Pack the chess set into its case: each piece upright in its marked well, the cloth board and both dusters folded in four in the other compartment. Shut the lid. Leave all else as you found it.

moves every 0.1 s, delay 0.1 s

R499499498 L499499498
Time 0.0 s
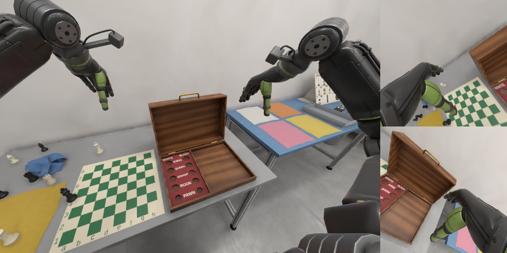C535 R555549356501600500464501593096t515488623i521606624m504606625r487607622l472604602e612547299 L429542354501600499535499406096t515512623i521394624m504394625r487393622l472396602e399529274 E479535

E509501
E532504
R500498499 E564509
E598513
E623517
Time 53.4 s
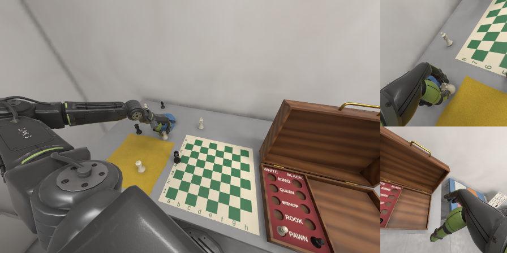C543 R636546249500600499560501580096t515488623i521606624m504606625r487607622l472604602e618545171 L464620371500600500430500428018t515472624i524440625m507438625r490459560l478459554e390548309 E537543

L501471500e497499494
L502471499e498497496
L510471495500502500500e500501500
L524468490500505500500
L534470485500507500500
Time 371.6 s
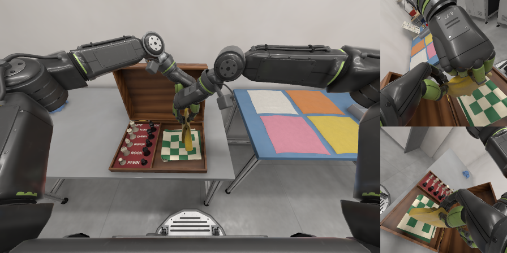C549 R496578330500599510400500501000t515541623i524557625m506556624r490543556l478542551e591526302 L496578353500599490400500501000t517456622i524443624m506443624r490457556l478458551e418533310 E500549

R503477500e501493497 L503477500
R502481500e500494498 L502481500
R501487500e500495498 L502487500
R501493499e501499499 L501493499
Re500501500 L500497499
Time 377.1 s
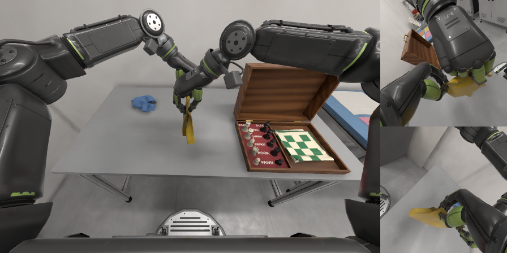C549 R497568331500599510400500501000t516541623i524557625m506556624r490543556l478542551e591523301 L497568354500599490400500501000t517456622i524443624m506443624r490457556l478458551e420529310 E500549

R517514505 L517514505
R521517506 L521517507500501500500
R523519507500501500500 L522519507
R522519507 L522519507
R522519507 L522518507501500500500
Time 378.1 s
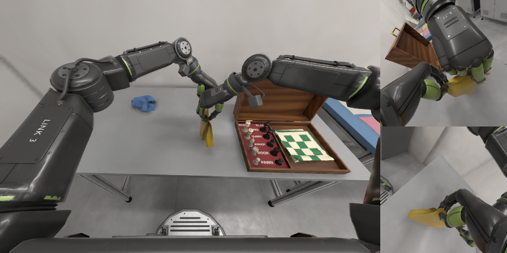C549 R517588338500599510400500502000t515541623i524557625m506556624r490543556l478542551e605537295 L518588361500600490400500503000t517456622i524443624m506443624r490457556l478458551e442540316 E500549

R510519499 L509518499
R509518499 L509518499
R508517499 L508517498
R505516498 L505516498
R497512499e497501503 L497512499
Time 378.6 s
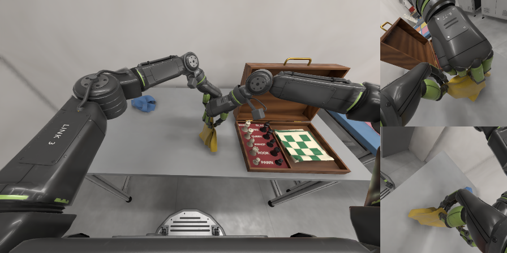C549 R523598338500600510400500502000t516541623i524557625m506556624r490543556l478542551e608543293 L523598361500600490400500502000t517456622i524443624m506443624r490457556l478458551e446546316 E500549

R489507499e494499506 L489507499500500500500
R484505499e489500510 L484504499
R484505499 L484505499
R485505499 L485505499
R486505499 L486505499
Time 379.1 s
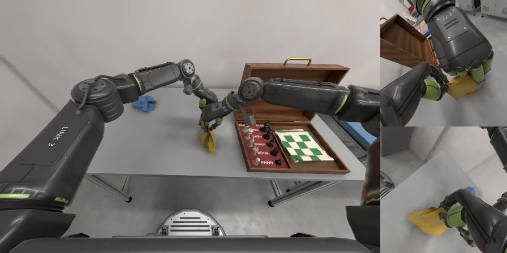C549 R517603338500600510400500502000t516541623i524557625m506556624r490543556l478542551e604542297 L517603361500600490400500502000t517456622i524443624m506443624r490457556l478458551e440548316 E500549

R486506499 L486506499e490500499
R486507499500500499500 L486507499
R486508499 L487508499500500499500
R487510499501500498500 L487510499500500498500
R488510499 L488510499500500498500
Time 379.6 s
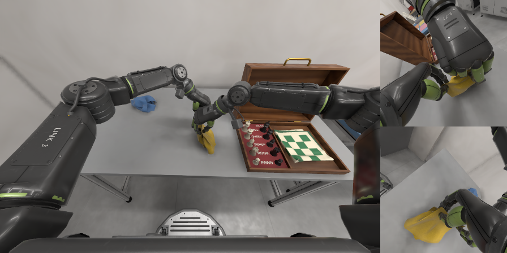C549 R510607338501600510400501502000t516541623i524557625m506556624r490543556l478542551e598544302 L511607361501600490400501502000t517456622i524443624m506443624r490457556l478458551e434550316 E500549

R488510499500500498500 L487509499500500498500
R488510499500500498500 L488510498500500498500
R489510499500500498500 L488510499500500498500
R490509499500500498500 L489510499500500498500
R490510499 L490510499500500498500
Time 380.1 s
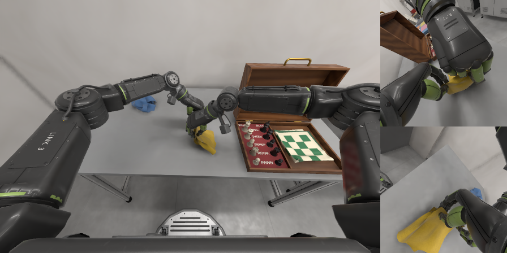C549 R504613338505599510400505502000t516541623i524557625m506556624r490543556l478542551e592545306 L505613361504599490400505502000t517456622i524443624m506443624r490457556l478458551e428555315 E500549

R491510499501500498500e489501506 L492509499500500498500
R492510499501500498500e488499506 L492510499500500498500
R491509500500500498500 L491509499500500498500
R492509499500500498500 L491510498500500498500
R492509499500500498500 L492510499500500498500
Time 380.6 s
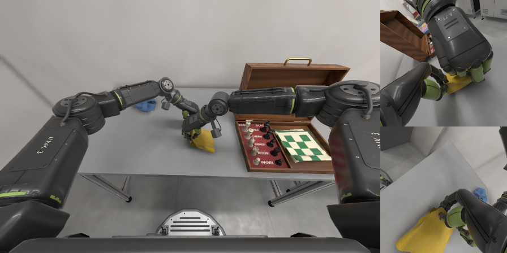C549 R500619338509599510400509502000t516541623i524557625m506556624r490543556l478542551e586545309 L500619361508599490400508502000t517456622i524443624m506443624r490457556l478458551e424560313 E500549

R493510499500500497500 L493509499500500497500
R494510499500500497500 L495509499500500497500
R495509499501500497500 L495509499500500497500
R496506499501500497500 L496507499500500497500e499505499
R497504499500500498500 L497504499
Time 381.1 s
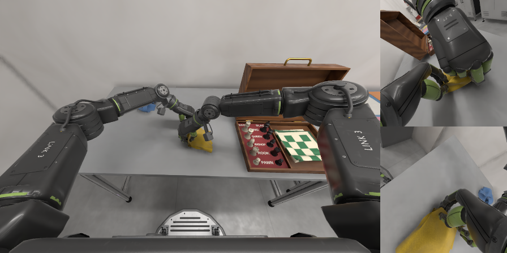C549 R497624338514599510401514502000t516541623i524557625m506556624r490543556l478542551e580547311 L497624361513599490401514502000t517456622i524443624m506443624r490457556l478458551e422564312 E500549

R499502499
L500500499
hold
hold
hold
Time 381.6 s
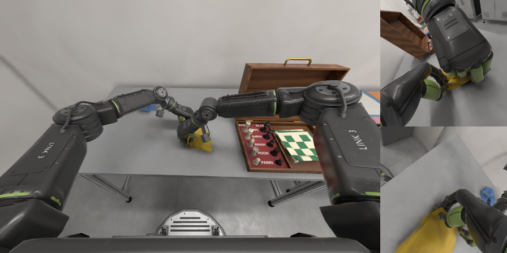C549 R496625338515598510401515502000t516541623i524557625m506556624r490543556l478542551e579547312 L497625361514598490401515502000t517456622i524443624m506443624r490457556l478458551e422564312 E500549

Rt502515494i498493497m499494497r500499502l500499501 Lt500489496i498507498m500506498r500501502l500501501
Rt500500499i499501499m500502500r500498506l501498505 Lt499503500i499499500m500499500r500502506l501501503
Rt500490502i500506501m500507502r500499506l501498507 Lt498512502i500494501m500494501l501503506
Rt500488502i500506501m501507502r500498505 Lt498514502i501493501m500493501l501502507
Ri500505501r500498504l500499504 Lt499511502r500500502
Rt500496500i500502500r500499503l500500502 Lt500504501i500499500m500498501r500500502
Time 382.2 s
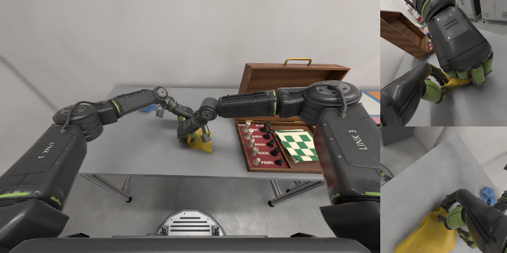C549 R497625338515598510401515502018t515531624i524563625m507563626r490540564l479539558e579547312 L497625361514598490401515502018t515469624i524436625m506436625r490459562l479461558e422564312 E500549

Rt500499500l500500501 Lr500500502
Rt500496500i500504500m500504500r500501501 Lt500504500i500496500m500496500r500500502
Lr500500502
hold
hold
Rt500495500i500505500m500505500 Lt500505500i500495500m500495500
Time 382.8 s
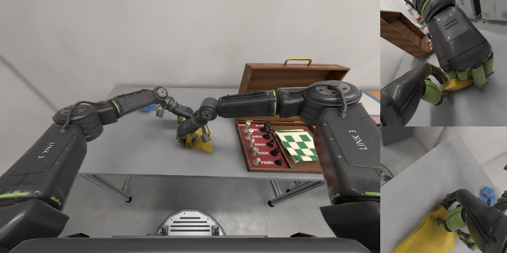C549 R497625338515598510401515502026t515526624i524568625m507567626r490540566l479539559e579547312 L497625361514598490401515502027t515474624i524432625m506432625r490459565l479461559e422564312 E500549

hold
hold
hold
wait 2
R500494499500500501500 L500494499
R500488498 L499488499500500501500
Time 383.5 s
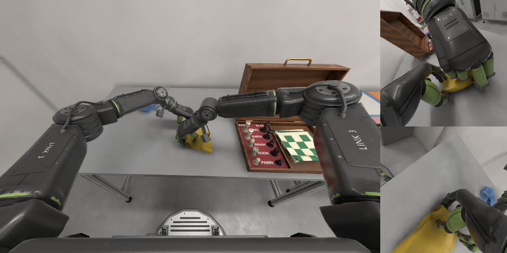C549 R496625338515598510401515502036t515522624i524572625m507572626r490540566l479539559e580547312 L497625361514598490401515502036t514479624i524428625m507427625r490459565l479461559e421564312 E500549

R501481498500500502500 L499481499500500503500
R501477497500500504500 L498477498500500504500
R506478497500503504500e513491494 L495479497501497504500
R512481497499507504500e516490492 L491482496501494503500
R517483497498510503500e519491490 L488485496502492503500
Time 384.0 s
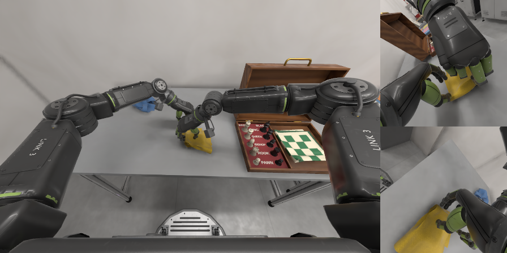C549 R498616337510599510401509505036t515521624i524572625m507572626r490540566l479539559e586542309 L495616361509599491400509499036t514479624i524428625m507427625r490459565l479461559e417556312 E500549

R519485496498511503500e521491488 L486487496502491503500
R520486496498512503500 L486487495502490503500
R521486496498512503500 L485488495502490503500
R521486496498512503500 L485488495502490502500e483481491
R521485496498512503500 L485488495502490502500e485479491
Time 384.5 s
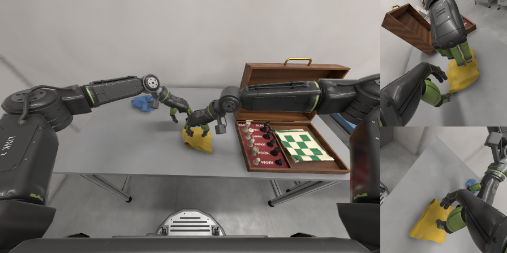C549 R508608336505600504404504526036t515521624i524572625m507572626r490540566l479539559e598537301 L487609359505600496402504482036t514479624i524428625m507427625r490459565l479461559e407547307 E500549

R520486496498512503500 L486487495502490503500e487481491
R520486497498511503500 L486488495502491503500
R516488497499509503500 L489490496502492502500
R511491498499507502500 L492493497501494502500
R506496498 L495495498
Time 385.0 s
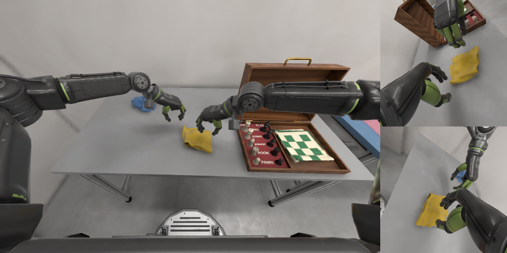C549 R518601335500600501410500544036t515521624i524572625m507572626r490540566l479539559e607536293 L480604357501600500406501466036t514479624i524428625m507427625r490459565l479461559e401539303 E500549

L498498499
hold
hold
R499500499500503500500 L499498498501498500500
R500501498501507500500 L497498497501496500500
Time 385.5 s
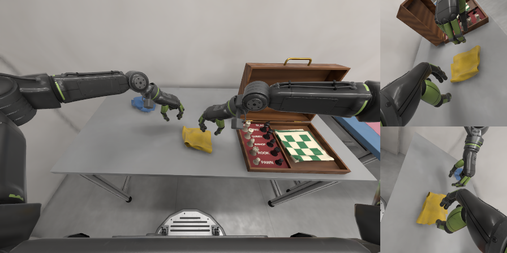C549 R519601334500600500411500546036t515521624i524572625m507572626r490540566l479539559e608535293 L479603357500600500407500464036t514479624i524428625m507427625r490459565l479461559e400538302 E500549

R500502497501511500500 L494498496501494500500
R499503497501514501500 L493498495500493500500
R499504497501515501500e497498502 L492498496500492499500
R499505497501515501500 L492498496501491499500
R499504497501515500500 L492498496501491499500
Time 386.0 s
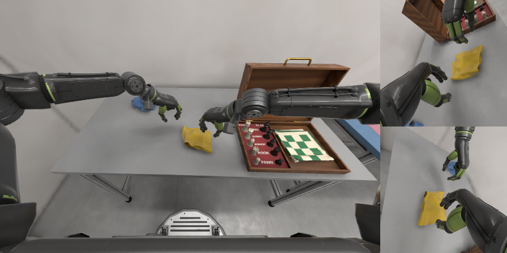C549 R519603334499600502424498565036t515521624i524572625m507572626r490540566l479539559e607535293 L476603356501600501412501453036t514479624i524428625m507427625r490459565l479461559e396534299 E500549

R499504496501516500500 L493498495500492500500
R499504497501516501500 L493498495500492500500
R499504497501515501500 L493498495501492499500
R499504497501515501500 L493497495501492499500
R499504497501516500500 L493497495500492500500
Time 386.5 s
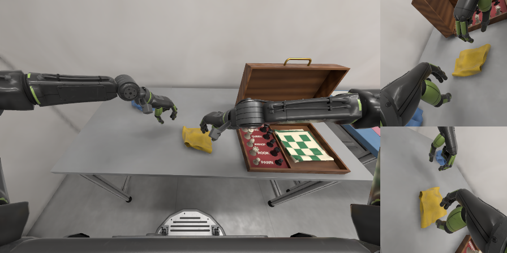C549 R518605333499600504446497584036t515521624i524572625m507572626r490540566l479539559e605539296 L472602354502600502420503440036t514479624i524428625m507427625r490459565l479461559e393531295 E500549

R499504497502516500500e490503510 L492498496500491500500
R499504497502515501500e489503510 L492498496501491499500e494500494
R499504497501515501500 L493498495501492499500
R499504497501515500500 L493498495500492500500
R500504497501515500500 L493498495500492500500
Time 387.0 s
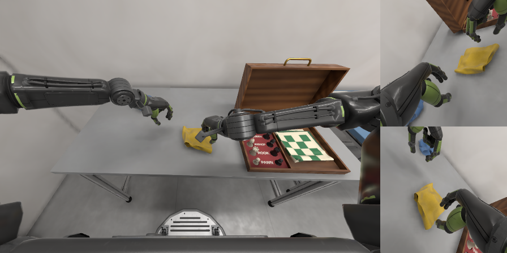C549 R518608332499600506473494596036t515521624i524572625m507572626r490540566l479539559e599541301 L468602352502600503431504428036t514479624i524428625m507427625r490459565l479461559e390529292 E500549

R500504497501515501500t500499500i500501500m500501500 L493498495501492499500t501501500i500499500
R499504496501515501500 L493498495501492499500
R499505496501515500500e483505511 L493497496500491500500
R499507497501514500500e481505511 L492498494500489500500e496499495
R499509497502513500500 L491499492501486500500e495499495
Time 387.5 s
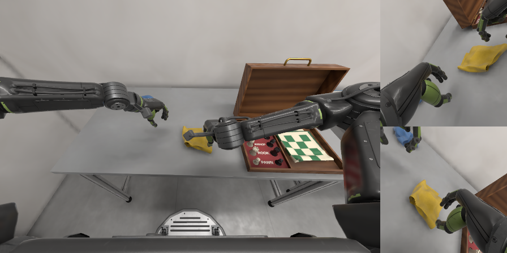C549 R518610331500600508500492600037t515521624i524573625m507573626r490540566l479539559e591544307 L464600350503600504443505418037t515479624i524427625m507427625r490459565l479461559e387529289 E500549

R499510497502512500500 L491499493501485500500
R499512496501512499500 L491500493500484500500
R499511497501511499500 L491499493500484500500
R499511497502511500500 L491498492501485500500
R499509497502509500500 L493498493501488500500
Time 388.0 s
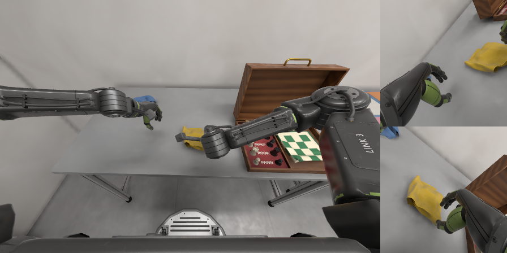C549 R517617330503599510522489597037t515521624i524573625m507573626r490540566l479539559e582551311 L459601347502600506469506405037t515479624i524427625m507427625r490459565l479461559e385531287 E500549

R499506497501506500500 L495499495500491500500
R500502498500503500500
R501500499 L500499499
hold
hold
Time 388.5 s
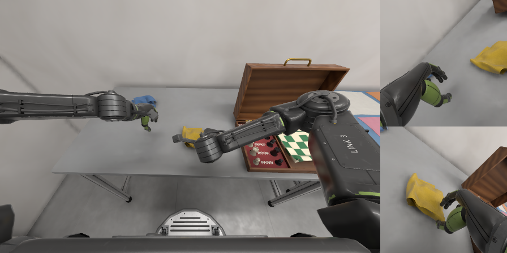C549 R517620329504599511530488595037t515521624i524573625m507573626r490540566l479539559e580553312 L457601345501600506479506402037t515479624i524427625m507427625r490459565l479461559e384531286 E500549

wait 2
R501501499
R501503499i500499500
R501505498
R502507497
R502508497
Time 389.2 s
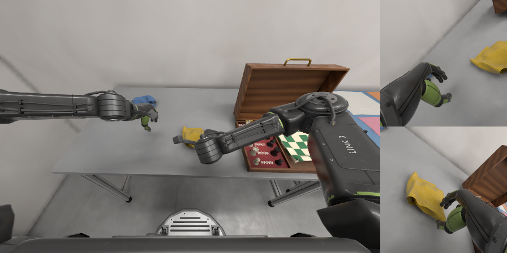C549 R517622328504599511530488595037t515521624i524572625m507573626r490540566l479539559e580555312 L457601345501600506479506402037t515479624i524427625m507427625r490459565l479461559e384531286 E500549

R502507497t500501500m499498499e498503500
R501507498m500499499e498501501
R502507498 Le501497500
R502506498
R501503498
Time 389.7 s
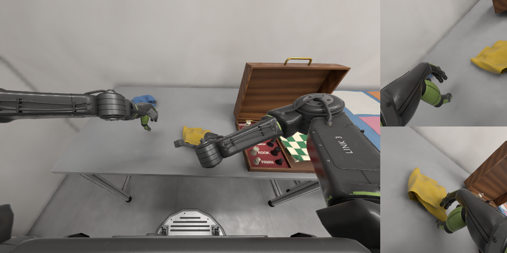C549 R518626328503599511530488595036t515521624i524572625m507572625r490540566l479539559e580556312 L457601345501600506479506402037t515479624i524427625m507427625r490459565l479461559e385530286 E500549

R501502498
R501500499
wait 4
Rt500506499i500497500m499498500
Rt500502500
Rt501507499i500497500m500497500
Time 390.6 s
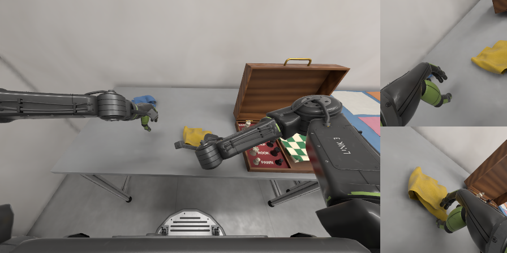C549 R518627327504599511530489595030t515525624i524570625m506571625r490540566l479539559e579557312 L457601345501600506479506402037t515479624i524427625m507427625r490459565l479461559e385530286 E500549

Rt500501500i500497500m500497500
Rt500504500m500498500
Rt501511498i499493499m500495499r500500497l500500498
Rt501518495i499490497m500492497l501500497
Rt501516495i499491497m500492497r500500497
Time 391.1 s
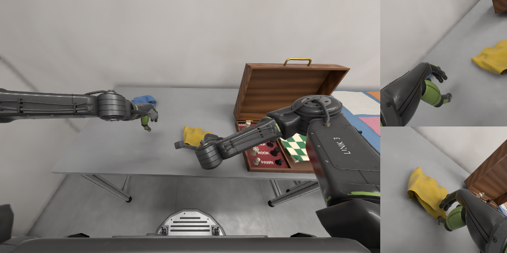C549 R518627327504599511530489595010t516537622i523562624m506564623r490540563l479539557e580557312 L457601345501600506479506402037t515479624i524427625m507427625r490459565l479461559e385530286 E500549

Rt500508498i500495499m500495499r500500497l501501498
Rt500503499i500497500m500497500l500500498
Rt500504499i500496500m500497500r500500497l500500498
Rt501505498i499495499m500496499l500500498
Rt501506498i499495499m500496499r500501497l500501498
Rt501507497i499494498m500496499l500501498
Rt501509497i499493498m500495499l500501498
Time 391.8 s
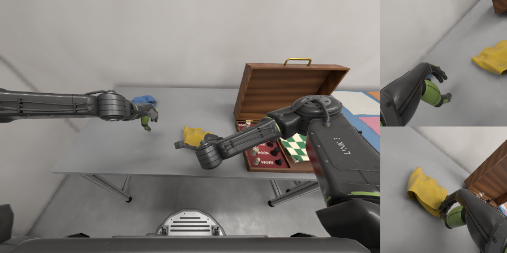C549 R518627327504599511530489595000t516544620i523557624m506557623r490541558l479541552e579557312 L457601345501600506479506402037t515479624i524427625m507427625r490459565l479461559e385530286 E500549

Rr499501499
Rt501510497i499493498l500501499
Ri499492497m499495498r500501499
Rt501511496i499491497m499494498r500501499
Rr500501499
Rm500494497
Rt501512495i498491497m500494497
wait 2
R500496500m499493497
R500493500i498490497
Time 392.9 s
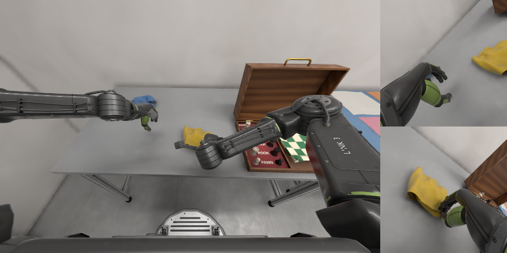C549 R518626327504599511530489595000t516544621i523556625m506555624r490543556l478542551e579557312 L457601345501600506479506402037t515479624i524427625m507427625r490459565l479461559e385530286 E500549

R499490500500499500500
R499488500500498500500t502513495
R499487500500497500500
R499487500m500493497
R498487500499498500500t502514494i498490496
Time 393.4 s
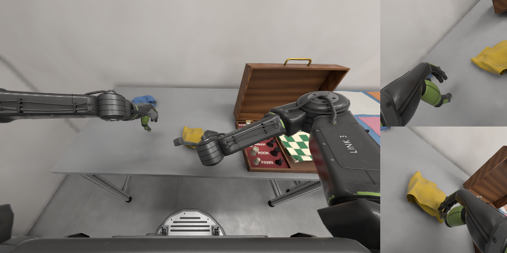C549 R517621328503599511527489596000t515544622i523556625m506555624r490543556l478542551e581553312 L457601345501600506479506402037t515479624i524427625m507427625r490459565l479461559e385530286 E500549

R498486500499498500500
R499486501500498500500
R499487501500498500500
R499487500500497501500
R499487500
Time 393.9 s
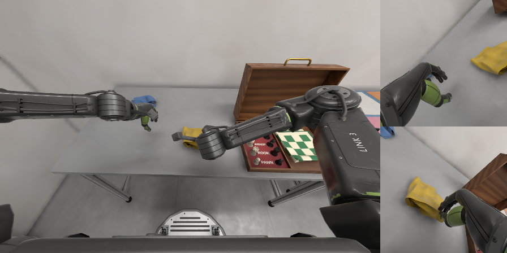C549 R516614329503599510522489597000t515544622i523556625m506555624r490543556l478542551e582549311 L457601345501600506479506402037t515479624i524427625m507427625r490459565l479461559e385530286 E500549

R499489500499498500500
R499492500
R500496500
hold
hold
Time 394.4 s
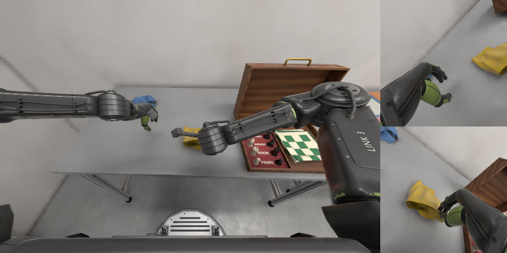C549 R515611329503600509521490597000t515544622i523556625m506555624r490543556l478542551e583547311 L457601345501600506479506402037t515479624i524427625m507427625r490459565l479461559e385530286 E500549

hold
R498494500500499500500e498493500 L498499498
R495489501500497500500 L496499498
R491484502500496500500 L492499497
R489480504500495500500 L490498497
R488478504499495500500 L489499497
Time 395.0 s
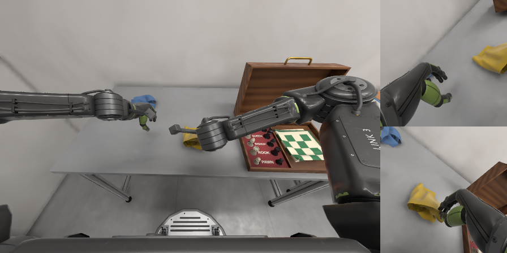C549 R512605330502600509516490598000t515544622i523556625m506555624r490543556l478542551e581542311 L454600345501600506479506402037t515479624i524427625m507427625r490459565l479461559e382531283 E500549

R488477504499495501500 L489499497
R488478505500495501500 L489499497
R488478504500494500500e495486500 L490499497
R488478504500494500500e495485500 L490499497e492507491
R489478505500495501500 L489499497e490510489
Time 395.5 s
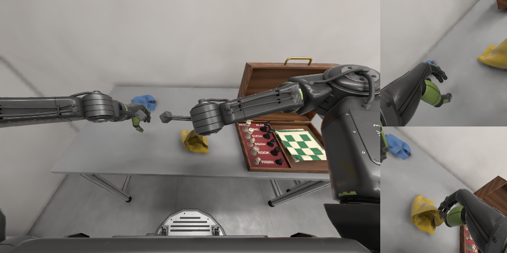C549 R505595333501600509506491599000t515544622i523556625m506555624r490543556l478542551e579536311 L448601344501600506479506402037t515479624i524427625m507427625r490459565l479461559e378534278 E500549

R490478504499496501500 L490500497
R490476504500496500500 L492499497
R492476505500496500500 L494500498
R493476505 L495501499
R494476505500498500500 L495501499
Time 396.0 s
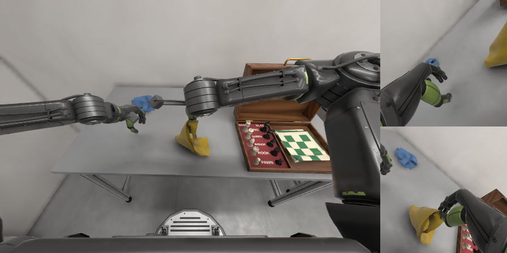C549 R500583336500600508499492600000t515544622i523556625m506555624r490543556l478542551e577530310 L443601343501600506479506402037t515479624i524427625m507427625r490459565l479461559e375536274 E500549

R493475504501498500500 L495501499
R493476504500498500500 L495501499
R493475505500498500500e495487497 L495501499
R494476505500497501500e495486496 L495500499
R494476505e495489497 L495500499
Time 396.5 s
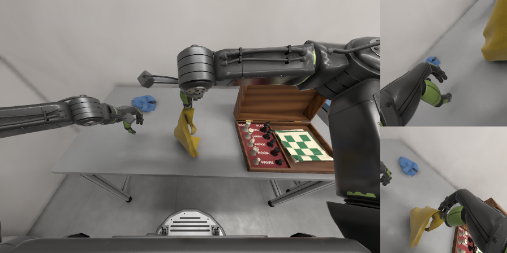C549 R496570339500600508495492600000t515544622i523556625m506555624r490543556l478542551e574523309 L440603343501600506479506402037t515479624i524427625m507427625r490459565l479461559e373538271 E500549

R493476505500498500500 L495500500
R494477504500498500500 L495501500
R495480503501498500500 L496500499
R497486502 L498500499
R499491501
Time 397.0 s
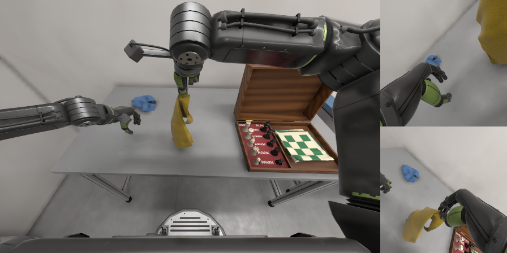C549 R492559342500600508491492599000t515544622i523556625m506555624r490543556l478542551e571519308 L437603343501600506479506402037t515479624i524427625m507427625r490459565l479461559e372539270 E500549

R500496499500499501500
R501499499
R502500499500500500500
hold
hold
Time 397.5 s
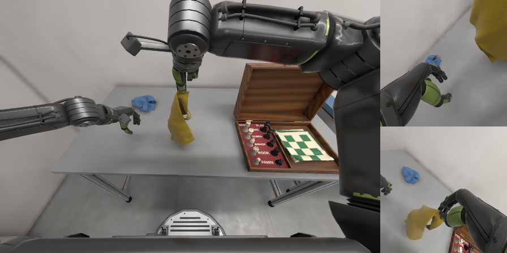C549 R492558342500600508491492599000t515544622i523556625m506555624r490543556l478542551e571519308 L437603343501600506479506402037t515479624i524427625m507427625r490459565l479461559e372539270 E500549

hold
hold
hold
hold
hold
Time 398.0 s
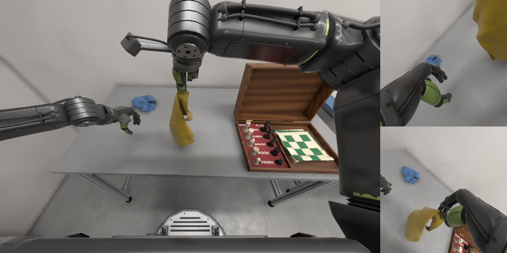C549 R492558342500600508491492599000t515544622i523556625m506555624r490543556l478542551e571519308 L437603343501600506479506402037t515479624i524427625m507427625r490459565l479461559e372539270 E500549

hold
hold
hold
hold
hold
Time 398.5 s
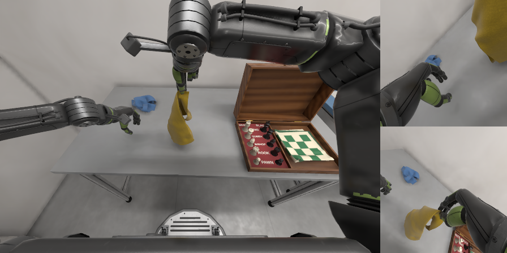C549 R492558342500600508491492599000t515544622i523556625m506555624r490543556l478542551e571519308 L437603343501600506479506402037t515479624i524427625m507427625r490459565l479461559e372539270 E500549

hold
hold
hold
hold
hold
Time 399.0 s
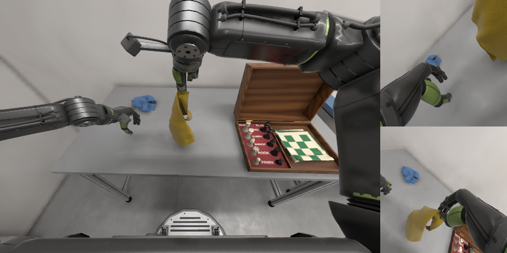C549 R492558342500600508491492599000t515544622i523556625m506555624r490543556l478542551e571519308 L437603343501600506479506402037t515479624i524427625m507427625r490459565l479461559e372539270 E500549

hold
hold
hold
hold
hold
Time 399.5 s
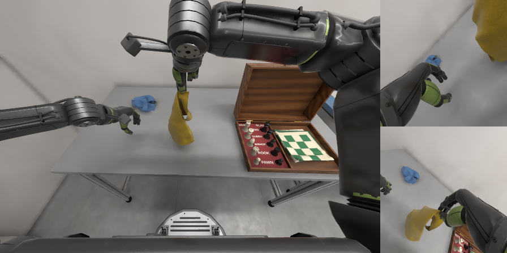C549 R492558342500600508491492599000t515544622i523556625m506555624r490543556l478542551e571519308 L437603343501600506479506402037t515479624i524427625m507427625r490459565l479461559e372539270 E500549

hold
hold
hold
hold
hold
hold
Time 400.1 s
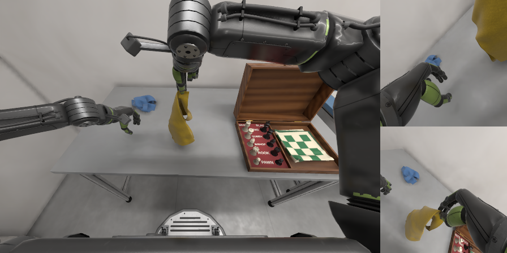C549 R492558342500600508491492599000t515544622i523556625m506555624r490543556l478542551e571519308 L437603343501600506479506402037t515479624i524427625m507427625r490459565l479461559e372539270 E500549

hold
hold
hold
hold
hold
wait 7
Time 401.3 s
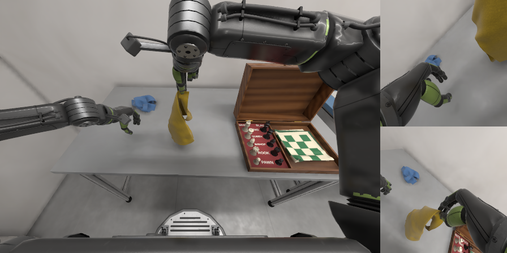C549 R492558342500600508491492599000t515544622i523556625m506555624r490543556l478542551e571519308 L437603343501600506479506402037t515479624i524427625m507427625r490459565l479461559e372539270 E500549

hold
hold
hold
hold
hold
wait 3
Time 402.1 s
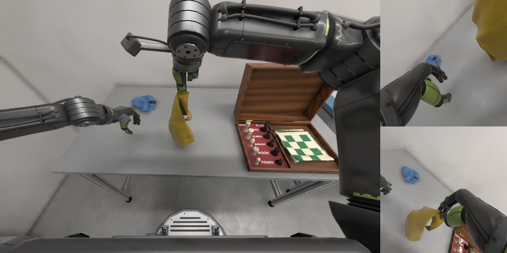C549 R492558342500600508491492599000t515544622i523556625m506555624r490543556l478542551e571519308 L437603343501600506479506402037t515479624i524427625m507427625r490459565l479461559e372539270 E500549

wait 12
R507499502500501500500 L500498499
R515500505500503500500 L499498499
R524501509500505500500 L497497499
R530501512500506500500 L496496499
R533501513500507500500 L496496499
